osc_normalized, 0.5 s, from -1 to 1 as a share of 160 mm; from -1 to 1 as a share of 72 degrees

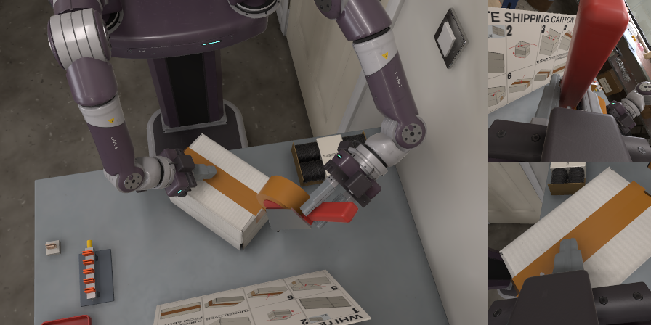R 443 16 181, -16 74 -65, 98 22 0, 0. L 634 194 348, 45 -80 -40, -61 -60 51, 26. Base. Camera 895 4 1205, -41 9 -91, 18 98 1

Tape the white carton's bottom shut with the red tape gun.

[-0.001, 0.000, 0.000, 0.000, 0.000, 0.000, 1.00, 0.006, 0.002, 0.086, 0.005, -0.008, 0.000, 0.99, 0.000, 0.000, 0.000]
